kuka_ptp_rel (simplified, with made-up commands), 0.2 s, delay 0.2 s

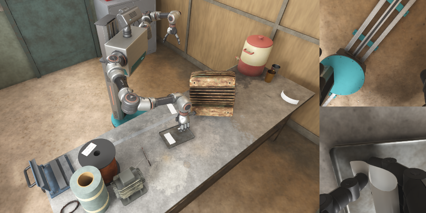R joints 81 49 -95 97 81 -79 91, 622 -343 25, 2 -2 -100, 75 -66 3, 3, tips 0 -16 144, 23 3 146, 0 5 146, -23 4 146. L joints 100 117 -83 130 -83 105 16, 231 502 202, 0 0 -100, 100 5 0, 126, tips 0 74 145, 23 -73 147, 0 -73 147, -23 -73 147. Torso joints 530. Base. Camera 842 -1308 1198, -27 66 -70, 93 38 0

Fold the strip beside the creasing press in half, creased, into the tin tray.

R: PTP_REL {A1 0.00, A2 -0.15, A3 -0.10, A4 -0.02, A5 -0.33, A6 -0.11, A7 0.16}
R: GRIP(2.6)
